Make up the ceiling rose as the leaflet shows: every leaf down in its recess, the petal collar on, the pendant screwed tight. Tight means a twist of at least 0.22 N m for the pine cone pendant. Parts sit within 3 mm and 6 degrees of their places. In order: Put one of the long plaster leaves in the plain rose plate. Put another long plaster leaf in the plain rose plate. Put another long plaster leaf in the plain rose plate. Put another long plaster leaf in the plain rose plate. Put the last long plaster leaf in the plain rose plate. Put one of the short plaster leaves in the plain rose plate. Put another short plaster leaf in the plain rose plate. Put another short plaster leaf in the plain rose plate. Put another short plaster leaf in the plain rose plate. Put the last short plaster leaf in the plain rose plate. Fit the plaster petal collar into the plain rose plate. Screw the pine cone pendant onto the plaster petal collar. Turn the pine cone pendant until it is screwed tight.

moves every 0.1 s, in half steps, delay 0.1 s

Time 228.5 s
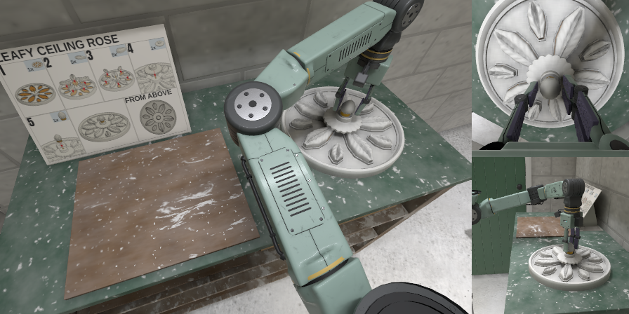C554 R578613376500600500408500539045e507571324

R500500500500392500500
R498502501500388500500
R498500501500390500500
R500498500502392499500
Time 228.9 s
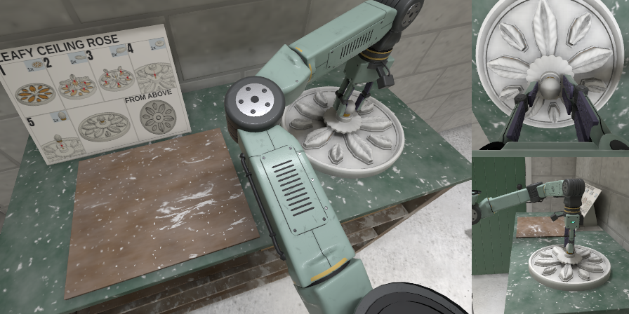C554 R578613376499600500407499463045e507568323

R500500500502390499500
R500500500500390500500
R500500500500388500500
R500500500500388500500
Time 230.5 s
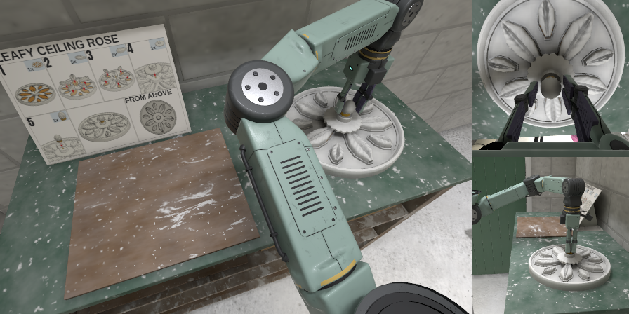C554 R578613376500600500592500539045e508560320

R500500500500388500500
R500500500500392500500e501496497
R500498500500390500500e498504501
R500500500500412500500
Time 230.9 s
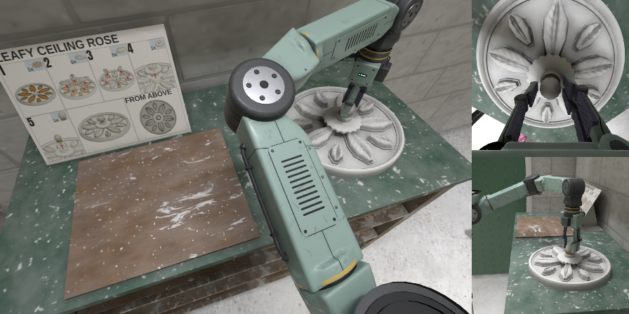C554 R578613376500600500536500593045e508560320

R500500500500458500500
R502500499500488500500
R500500500
hold
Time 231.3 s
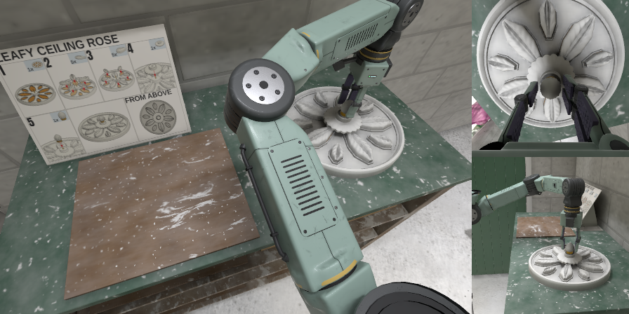C554 R578613376500600500508500600045e508560320

R500500500500500500460
R500500500500500500460
R500500500500500500460
R500500500500502500460
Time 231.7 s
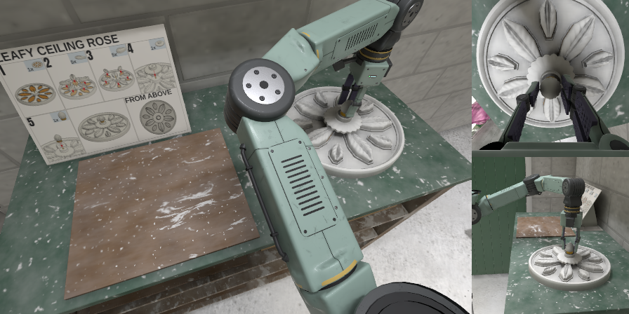C554 R578613376500600500507500600035e508560320

hold
hold
hold
hold
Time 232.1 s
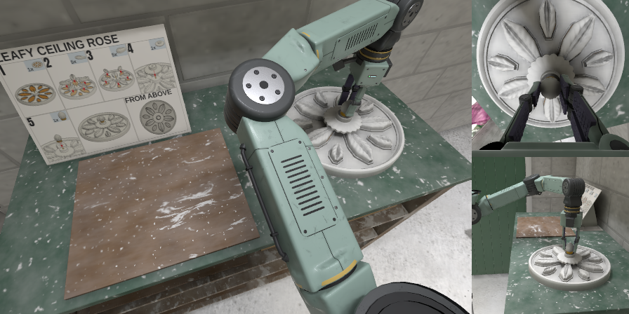C554 R578613376500600500508500600034e508560320

R500500500500512500500
R500500500500538500500
R500500500500566500500
R500500500500590500500
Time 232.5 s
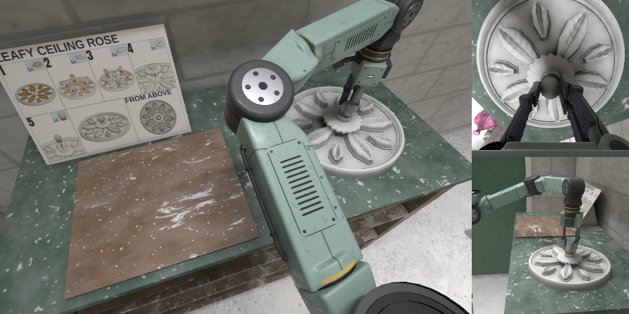C554 R578613376500600500533500594034e507561321

R500500500500602500500
R500500500500608500500
R500500500500608500500e499526509
R500500500500608500500
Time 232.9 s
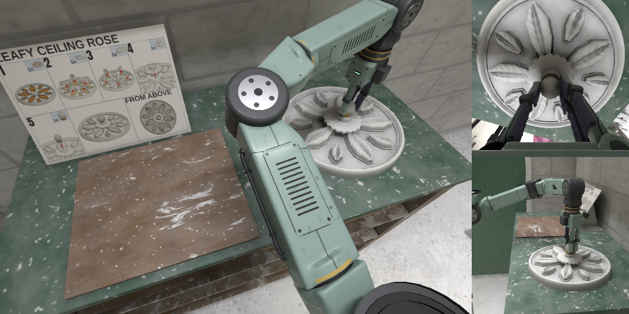C554 R578613376500600500583500555034e507564322

R500500500500608500500
R500500500500606500500
R499500498500608500500
R499500498500610500500
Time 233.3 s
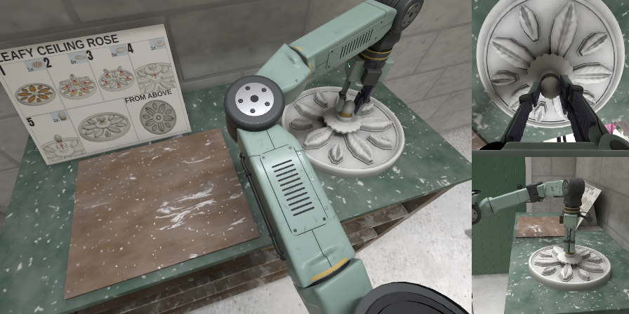C554 R578613376500600500598500481034e507569323

R499500498500608500500
R499500498500608500500e500500500
R499500498500606500500e502492499
R499500498500606500500
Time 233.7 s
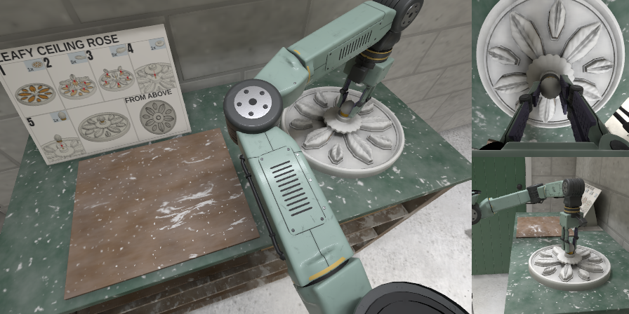C554 R578613376500600500557500418034e507571324

R499500498500608500500
R499500498500608500500e500500500
R499498498500606500500e501486497
R499498498501606502500
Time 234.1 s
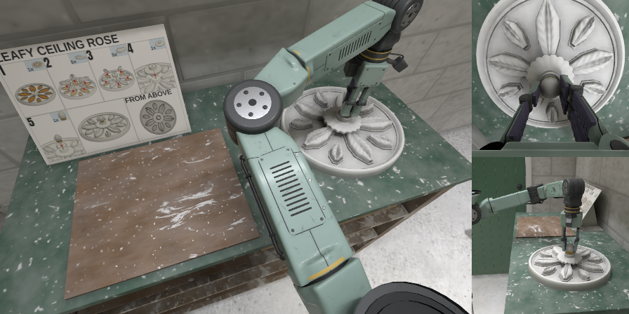C554 R578613376500600500483500401034e507571324

R497498499501608502500
R497498499500606500500
R499498498500600500500e499494498
R500498500500588500500e501482496
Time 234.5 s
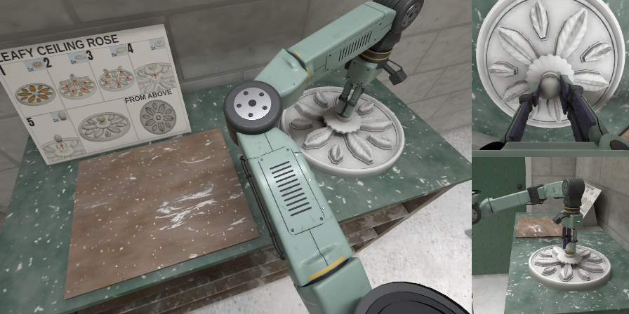C554 R578613376500600500419500441034e507572324

R498498501500576500500
R498498501500572500500
R497498499500572500500
R498498501500572500500
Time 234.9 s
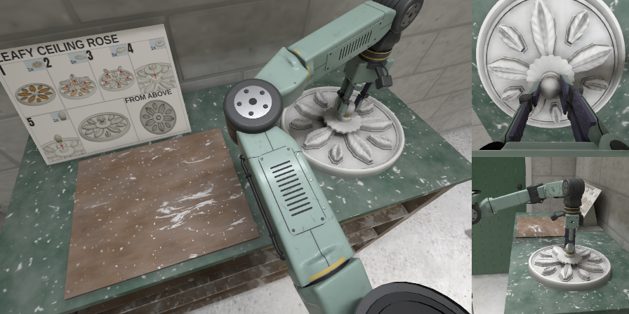C554 R578613376500600500400500493034e507571324

R500498500500558500500
R500498500500532500500
hold
hold
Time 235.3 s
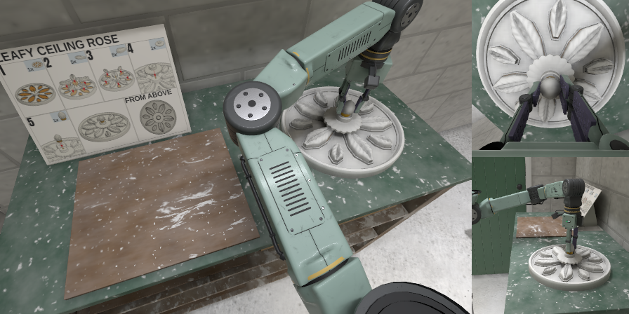C554 R578613376500600500403500523034e507572324

R497498499501504502536
hold
hold
R500500500
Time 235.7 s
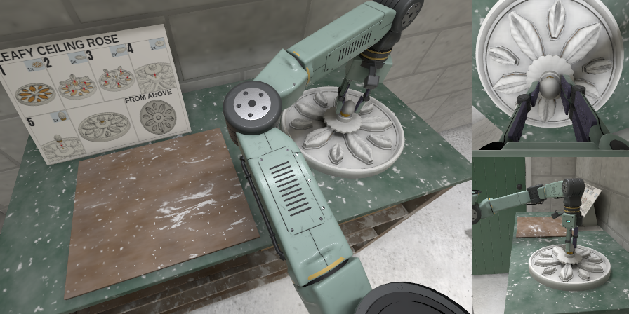C554 R578612376500600500403500524042e507572324

hold
hold
hold
hold
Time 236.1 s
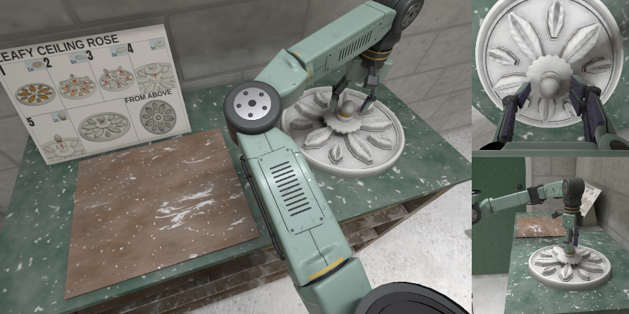C554 R578613376499600500403499525070e507572324

R500496500
R500476500
R502450499
R500418494
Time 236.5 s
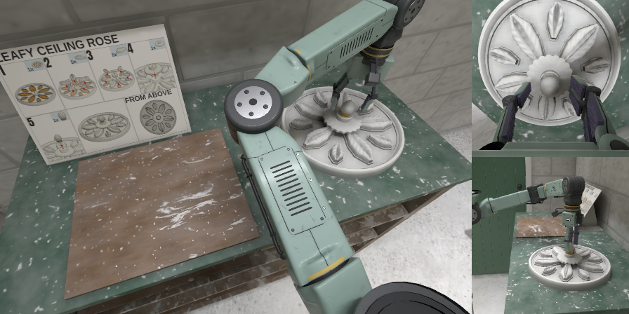C554 R578609376500600500403500525070e507571324

R496402482500498500500
R487410452500494500500
R478428423500492500500
R472454406500492500500
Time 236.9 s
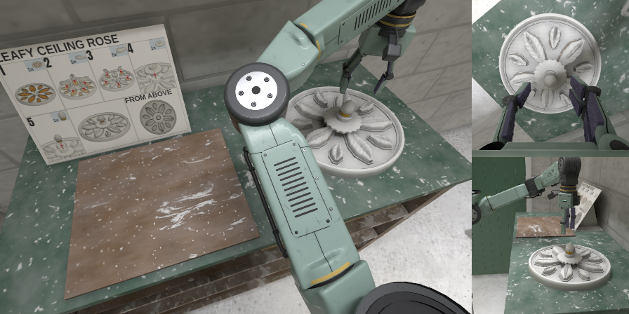C554 R576590367500600501402499522070e506560319

R472472404498494501500
R477486421498496501500
R485492446
R493496471
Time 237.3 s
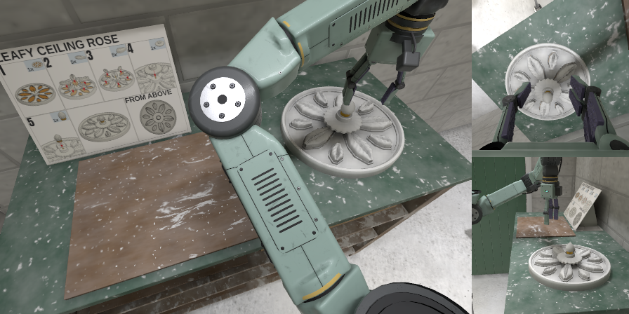C554 R571585351500600501402499519070e496558313

R496500489
hold
hold
hold
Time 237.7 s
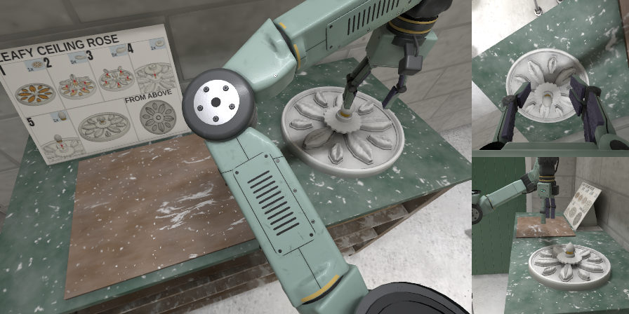C554 R571585350500600501402499519070e495558313

hold
R500502500
hold
hold
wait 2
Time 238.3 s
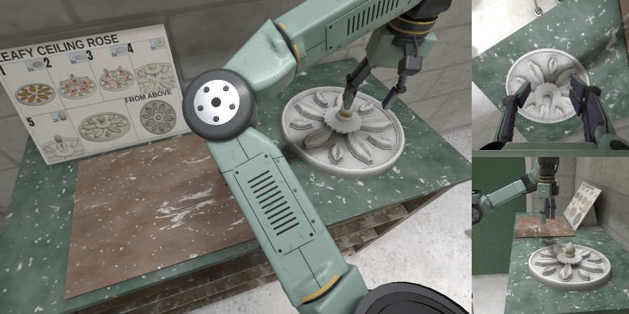C554 R571585350500600500402499519070e495558313

hold
hold
hold
hold
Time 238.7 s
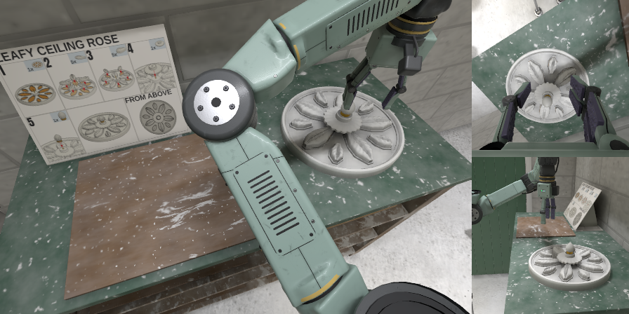C554 R571585350500600500402499519070e495558313

hold
hold
hold
hold
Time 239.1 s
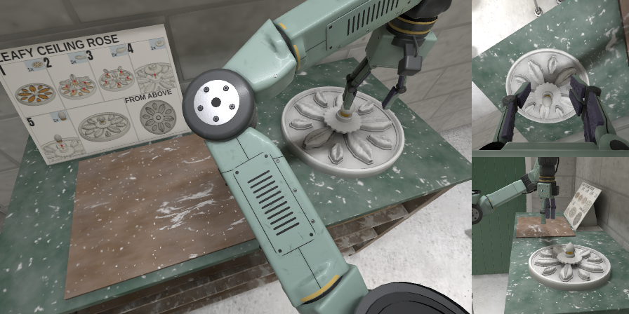C554 R571585350500600500402499519070e495558313

done
